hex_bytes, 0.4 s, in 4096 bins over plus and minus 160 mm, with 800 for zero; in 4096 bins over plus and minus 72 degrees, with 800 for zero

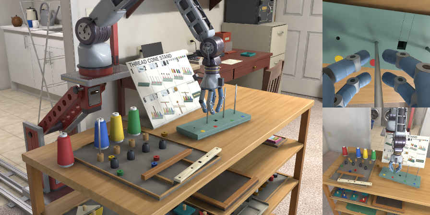R 202 470 1371, 3 100 -2, 66 0 76, 16, tips 18 -16 147, 18 16 147, -18 16 146, -18 -16 147. Base. Camera 564, 0 32 95, 100 0 0

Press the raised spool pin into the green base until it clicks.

82780E8A7814836800D6D8007EB80980081280880081880D8007EB801800800800
